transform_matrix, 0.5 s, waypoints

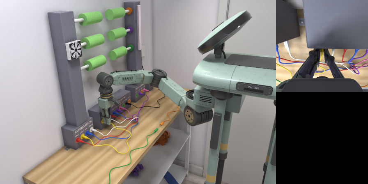R 691 146 63, 2 0 -100, 2 -100 0, 11. Base. Camera -66 1091 753, 46 -79 -40, -87 -49 -3
matrix: 0.999 0.022 0.024 0.691 0.022 -1.000 -0.004 0.146 0.024 0.004 -1.000 0.063; gripper: 0.011
base: 0.000 0.000 0.000

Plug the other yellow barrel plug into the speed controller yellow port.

matrix: 0.999 0.023 0.042 0.702 0.023 -1.000 -0.002 0.147 0.042 0.003 -0.999 0.062; gripper: 0.000
